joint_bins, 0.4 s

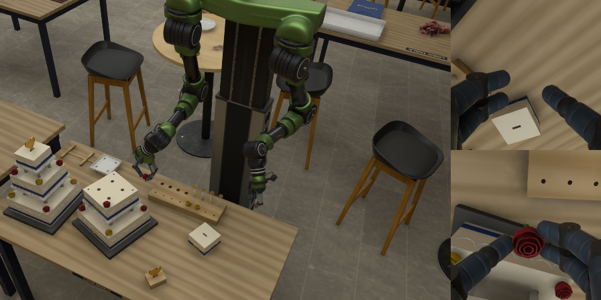R joints -2 -27 115 -40 -81 -92, 308 -282 888, 6 1 -100, -15 99 0, 21, tips 0 -19 145, 12 19 146, -12 19 147. L joints -16 -38 131 -34 -73 -118, 270 229 950, 0 -1 -100, 74 68 -1, 30, tips 0 24 145, 12 -23 146, -12 -23 147. Torso joints 768. Base. Camera 1471 528 2293, -70 -26 -66, -41 91 7

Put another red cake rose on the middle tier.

157 158 149 138 107 68 13 128 128 128 128 128 128 128 128 128 128 128 128 128 128 128 61 128 128 128 128 128 128 128 128 128 128 128 128 128
